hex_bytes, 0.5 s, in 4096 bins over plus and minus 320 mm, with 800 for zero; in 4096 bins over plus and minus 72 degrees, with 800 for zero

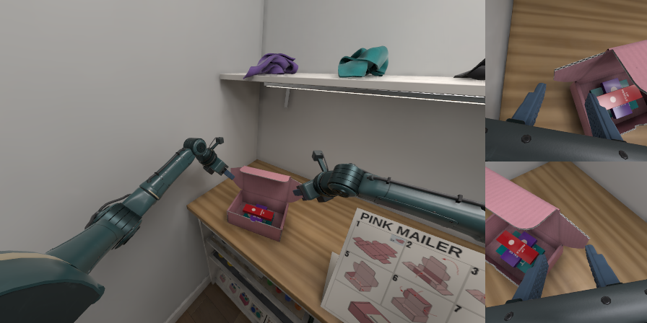R 215 373 438, -9 71 69, 92 -21 33, 53. L -67 409 587, 47 80 38, 62 1 -78, 56. Base. Head 19 31. Camera 591, 0 51 86, 100 0 0

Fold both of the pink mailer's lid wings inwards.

8288BF8D086873F96A7A58A67AF7E377D7E98897CF800800800800800
